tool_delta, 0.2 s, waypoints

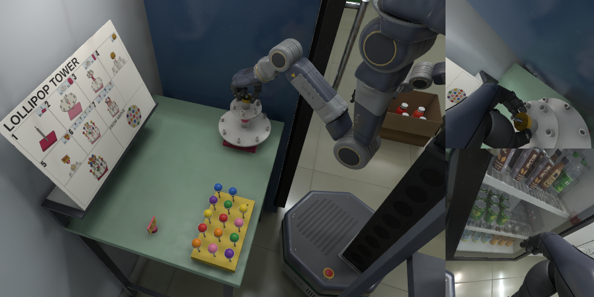R 551 842 885, 0 100 0, -66 0 75, 96, tips 15 -12 123, 21 106 124, 4 106 125, -13 107 122, -28 104 102. L 68 670 752, 0 100 -1, 84 -1 -55, 24, tips 16 -27 124, 24 -67 126, 7 -66 125, -10 -40 63, -21 -39 57. Base. Camera 1652, -1 78 63, 100 1 0

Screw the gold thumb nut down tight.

R500500500500500500500t500500500i500500500m500500500r500500500 L501500500499500550485t500487497i499509497m499507497r500500498l501500498 B500500500
